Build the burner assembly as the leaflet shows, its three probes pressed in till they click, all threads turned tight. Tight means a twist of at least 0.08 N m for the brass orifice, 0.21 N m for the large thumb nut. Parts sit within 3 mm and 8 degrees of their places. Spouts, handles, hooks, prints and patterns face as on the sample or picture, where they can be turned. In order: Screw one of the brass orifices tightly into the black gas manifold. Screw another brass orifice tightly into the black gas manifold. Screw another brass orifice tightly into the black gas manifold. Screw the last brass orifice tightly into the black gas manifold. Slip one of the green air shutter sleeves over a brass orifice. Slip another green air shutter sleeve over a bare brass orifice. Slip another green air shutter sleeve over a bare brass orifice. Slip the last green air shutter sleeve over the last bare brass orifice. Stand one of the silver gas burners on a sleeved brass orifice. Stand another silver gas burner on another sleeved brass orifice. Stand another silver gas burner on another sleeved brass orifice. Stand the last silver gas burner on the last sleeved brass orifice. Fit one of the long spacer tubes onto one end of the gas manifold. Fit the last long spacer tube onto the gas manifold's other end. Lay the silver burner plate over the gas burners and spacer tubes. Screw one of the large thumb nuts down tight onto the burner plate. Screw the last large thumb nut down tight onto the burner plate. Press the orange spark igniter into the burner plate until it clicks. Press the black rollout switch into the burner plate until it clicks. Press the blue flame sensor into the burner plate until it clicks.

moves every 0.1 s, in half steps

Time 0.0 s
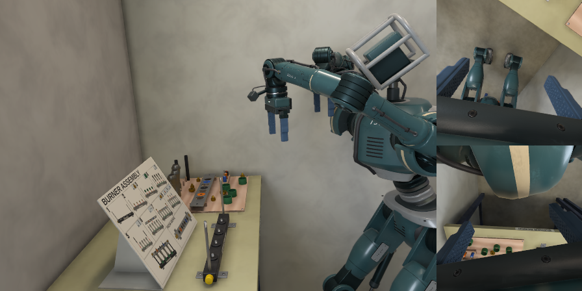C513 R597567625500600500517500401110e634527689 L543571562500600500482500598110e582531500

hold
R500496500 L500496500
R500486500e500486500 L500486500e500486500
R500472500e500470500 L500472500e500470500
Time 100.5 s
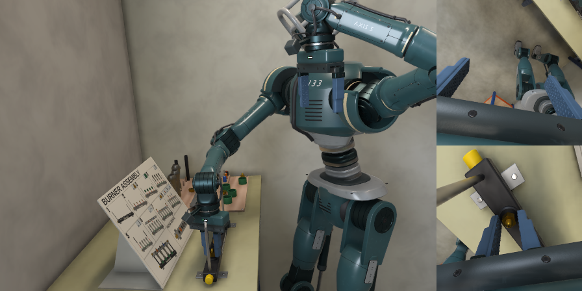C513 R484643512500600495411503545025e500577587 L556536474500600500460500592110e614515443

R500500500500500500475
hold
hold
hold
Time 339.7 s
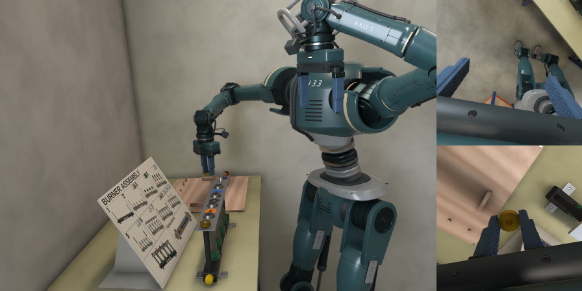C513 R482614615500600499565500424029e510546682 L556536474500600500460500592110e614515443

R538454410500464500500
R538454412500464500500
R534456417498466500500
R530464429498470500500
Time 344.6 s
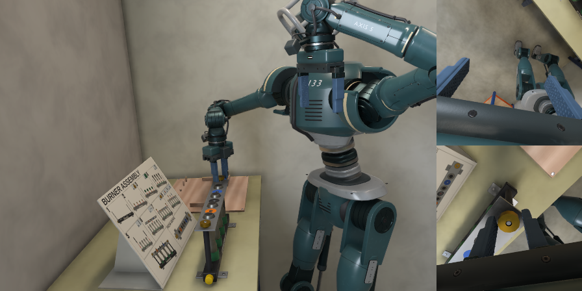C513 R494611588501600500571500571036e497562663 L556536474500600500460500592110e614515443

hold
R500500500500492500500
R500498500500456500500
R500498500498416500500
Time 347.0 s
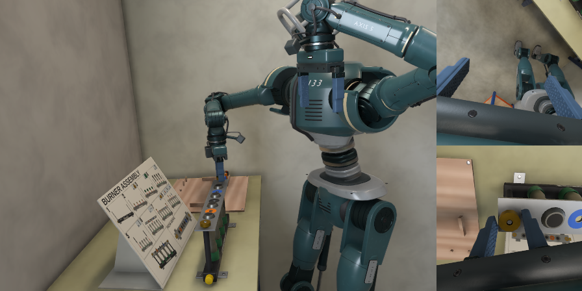C513 R494611588501600499515499401036e495553663 L556536474500600500460500592110e614515443

R500500500500394500500
R500500500500392500500
R500500500500392500500
R500500500500398500500
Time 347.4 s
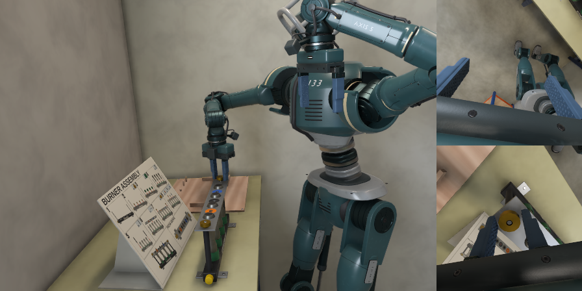C513 R494611588501600499586499449036e494553663 L556536474500600500460500592110e614515443

R500500500500426500500
R500500500500458500464
R500500500500484500500
hold
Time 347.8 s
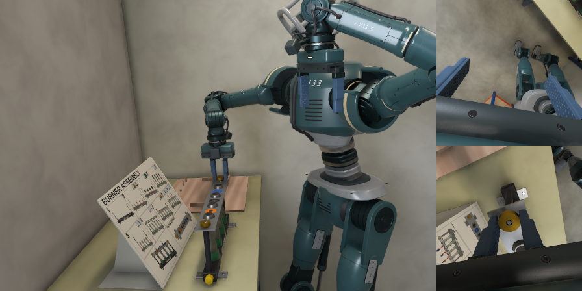C513 R494611588501600499597499475029e494552663 L556536474500600500460500592110e614515443

R500500500500500500500
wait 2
R500500500500544500500
R500500500500588500500e500498502
R500500500500606500500
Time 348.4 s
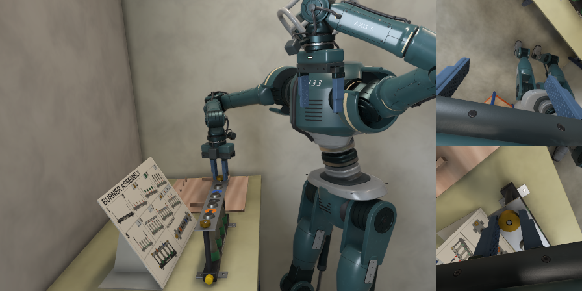C513 R494611588501600499584499446029e494552663 L556536474500600500460500592110e614515443

R500500500500608500500
R500500500500608500500
R500500500500608500500
R500500500500606500500
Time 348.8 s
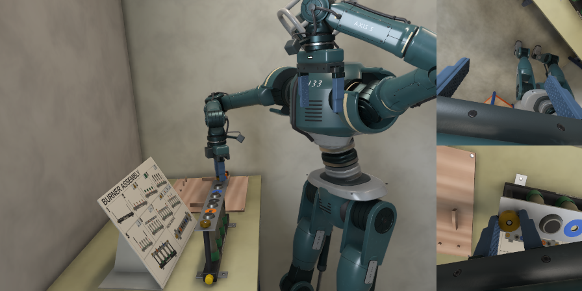C513 R494611588501600499521499402029e494554663 L556536474500600500460500592110e614515443

R500500500500608500500
R500500500500608500500e502502502
R500500500500608500500
R500500500500608500500
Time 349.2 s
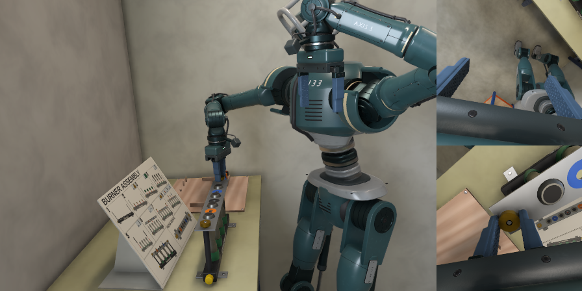C513 R494611588501600499445499416029e495555663 L556536474500600500460500592110e614515443

R500500502500608500500
R500500502500608500500
R500500502500608500500e502502502
R500500500500608500500
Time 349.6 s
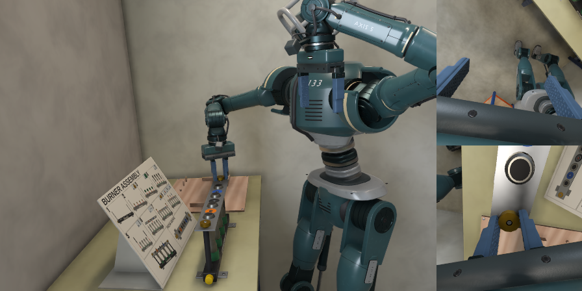C513 R494611588500600499402500481029e495556663 L556536474500600500460500592110e614515443

R500500500500606500500
R500500502500606500500
R500500502500608500500
R500500502500608500500
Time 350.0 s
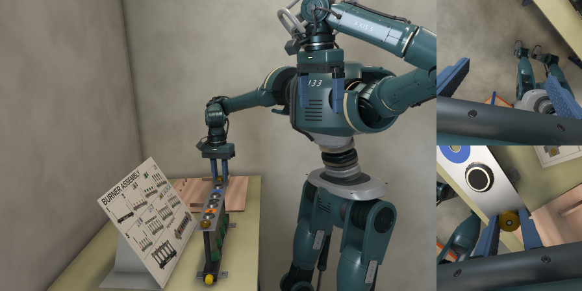C513 R494611588500600499417501556029e496558663 L556536474500600500460500592110e614515443

R502500500500608500500e500504500
R502500500500608500500
R502500500498608500500
R502500500500608500500
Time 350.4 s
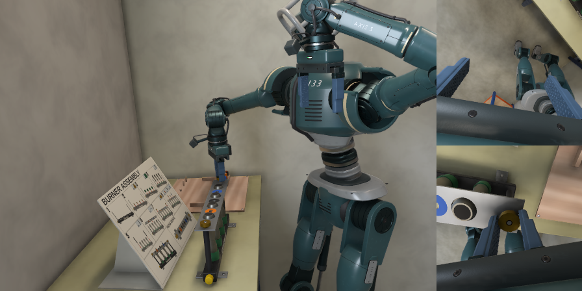C513 R494611588500600499482501598029e496560663 L555536474500600500460500592110e614515443

R502500500500608498500
R502500500498606498500e502502500
R502500500500602498500
R502500500500574500500
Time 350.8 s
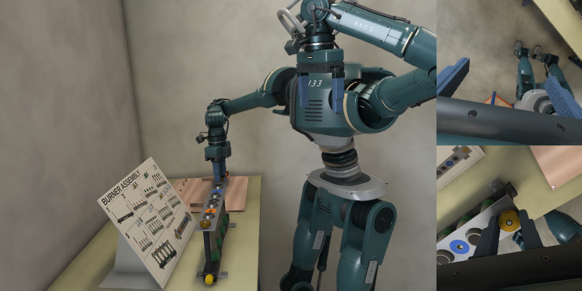C513 R494611588501600499556500583029e496561663 L555536474500600500460500592110e614515443

R502500500500542500510
R502500500500518500507
hold
hold
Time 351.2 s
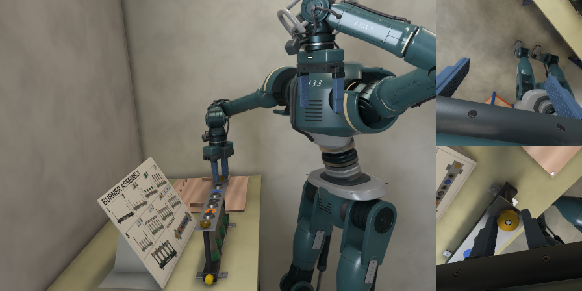C513 R494611588500600499571500571036e497562663 L556536474500600500460500592110e614515443

R498500500500492500500
R498500500500456500500
R500500500500416500500
R500500500500396500500
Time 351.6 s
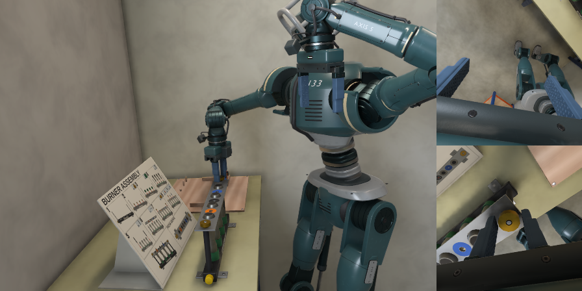C513 R494611588500600499545501589036e496561663 L556536474500600500460500592110e614515443

R500500500500392500500
R500500500500392500500
R500500500500392500500
R500500500500392500500
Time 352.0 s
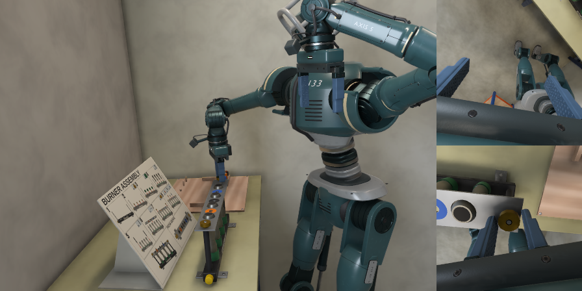C513 R494611588501600499468501595036e496560663 L556536474500600500460500592110e614515443

R500500500500392500500e497488503
R500500500498392500500
R498500500498392500500
R500500500500392500500
